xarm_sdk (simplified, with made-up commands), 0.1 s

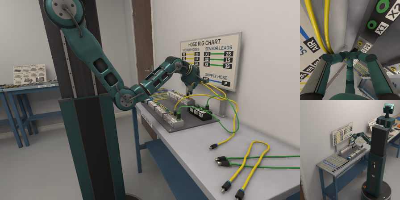R -49 554 1024, -51 44 -74, -28 -90 -34, 3, tips 0 -10 152, 6 4 149, -10 6 152. Base. Camera 676 62 1230, -91 30 -30, 33 94 -6
arm.set_servo_cartesian([-48.6, 554.5, 1024.4, -155.3, 35.3, -2.3])
arm.set_gripper_position(15)
arm.move_thumb(0.0, -10.4, 151.5)
arm.move_index(6.2, 3.6, 149.2)
arm.move_middle(-9.8, 5.7, 151.6)
base.move(0.0, 0.0, 0.0)

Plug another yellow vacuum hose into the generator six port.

arm.set_servo_cartesian([-47.5, 554.2, 1025.3, -155.2, 35.3, -2.3])
arm.set_gripper_position(0)
arm.move_thumb(0.0, -7.3, 150.2)
arm.move_index(4.9, 3.0, 148.4)
arm.move_middle(-4.1, 2.8, 148.5)
